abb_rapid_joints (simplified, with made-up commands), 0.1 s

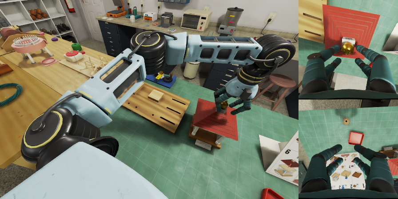R joints 146 79 -121 112 -71 109 114, 379 -369 319, 0 0 -100, -17 99 0, 26, tips 19 -22 131, 19 21 131, -19 22 131, -19 -21 131. L joints 103 13 -95 71 -77 92 -5, 524 27 236, -1 0 -100, 46 -89 0, 35, tips 19 25 131, 19 -26 131, -19 -26 131, -19 25 131. Torso joints 750. Base. Camera 111 52 590, 49 46 -74, 68 -73 0
T_ROB_R: MoveAbsJ [146.3,79.5,-120.8,112.2,-71.5,109.1,113.6], v10, fine, tool0;
T_ROB_R: g_MoveTo 26.3;
T_ROB_R: Set_thumb [18.7,-21.5,131.4];
T_ROB_R: Set_index [18.6,21.0,130.6];
T_ROB_R: Set_middle [-18.6,21.5,131.3];
T_ROB_R: Set_ring [-18.6,-21.1,130.9];
T_ROB_L: MoveAbsJ [103.4,13.0,-95.4,71.0,-76.7,92.2,-4.9], v10, fine, tool0;
T_ROB_L: g_MoveTo 34.8;
T_ROB_L: Set_thumb [18.8,25.1,130.6];
T_ROB_L: Set_index [18.6,-25.9,130.7];
T_ROB_L: Set_middle [-18.6,-25.6,130.7];
T_ROB_L: Set_ring [-18.6,25.3,130.9];
Set_torso [750.4];
Set_base [0.0,0.0,0.0];

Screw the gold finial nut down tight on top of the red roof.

T_ROB_R: MoveAbsJ [146.3,79.4,-120.8,112.1,-71.4,109.2,113.6], v10, fine, tool0;
T_ROB_R: g_MoveTo 26.0;
T_ROB_R: Set_index [18.6,20.7,130.5];
T_ROB_R: Set_middle [-18.6,21.4,131.4];
T_ROB_R: Set_ring [-18.6,-21.4,130.9];
T_ROB_L: MoveAbsJ [104.3,10.1,-97.2,66.4,-75.0,91.4,30.1], v200, fine, tool0;
T_ROB_L: g_MoveTo 34.5;
T_ROB_L: Set_thumb [18.8,25.9,130.6];
T_ROB_L: Set_index [18.6,-25.7,130.8];
T_ROB_L: Set_middle [-18.6,-25.9,130.8];
T_ROB_L: Set_ring [-18.6,24.9,130.8];
